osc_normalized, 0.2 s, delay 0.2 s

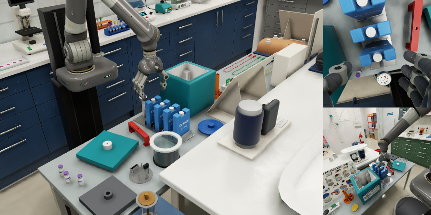R 446 183 193, 2 -1 -100, -18 -98 1, 96, tips 0 -61 176, 30 58 178, 0 58 178, -30 58 178. Camera 1503 -563 868, -68 52 -52, 62 78 -4

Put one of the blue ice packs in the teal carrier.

[0.000, 0.000, 0.000, 0.000, 0.000, 0.000, -0.26, 0.000, 0.000, 0.000, 0.000, 0.000, 0.000, 0.000, 0.000, 0.000, 0.000, 0.000, 0.000]
